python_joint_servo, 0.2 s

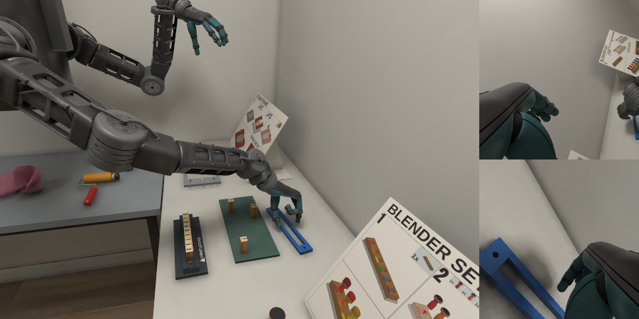R joints 55 29 -75 52 26 -43 31, 711 -318 30, 6 -38 -92, 99 16 0, 32, tips 15 14 124, 15 78 125, 7 44 74, -10 40 66. L joints 54 14 -22 117 45 -98 -1, 529 55 498, 33 -10 -94, -60 74 -29, 96, tips 15 12 123, 21 -106 124, 4 -106 125, -13 -107 122. Torso joints 442. Base. Camera 426 -929 562, 19 88 -44, 98 -21 1
right.servo_j([0.959, 0.501, -1.310, 0.909, 0.451, -0.745, 0.546])
right.gripper.move(0.032)
right.move_thumb(0.015, 0.014, 0.124)
right.move_index(0.015, 0.078, 0.125)
right.move_middle(0.007, 0.044, 0.074)
right.move_ring(-0.010, 0.040, 0.066)
left.servo_j([0.936, 0.241, -0.386, 2.041, 0.784, -1.719, -0.021])
left.gripper.move(0.096)
left.move_thumb(0.015, 0.012, 0.123)
left.move_index(0.021, -0.106, 0.124)
left.move_middle(0.004, -0.106, 0.125)
left.move_ring(-0.013, -0.107, 0.122)
torso.move(0.442)
base.move(0.000, 0.000, 0.000)

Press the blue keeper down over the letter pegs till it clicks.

right.servo_j([0.950, 0.475, -1.309, 0.858, 0.442, -0.715, 0.548])
right.gripper.move(0.026)
right.move_thumb(0.015, 0.019, 0.123)
right.move_index(0.016, 0.072, 0.124)
right.move_middle(0.007, 0.044, 0.073)
right.move_ring(-0.010, 0.040, 0.065)
